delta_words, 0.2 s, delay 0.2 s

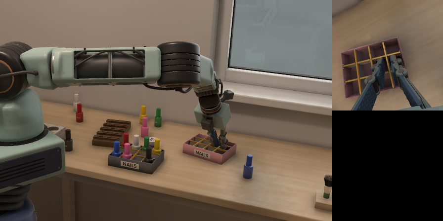R 204 592 1327, 26 86 43, 85 1 -53, 15. Camera 637, 2 34 94, 100 -4 0

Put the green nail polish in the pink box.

R left 12 up 49 away 14 open 24
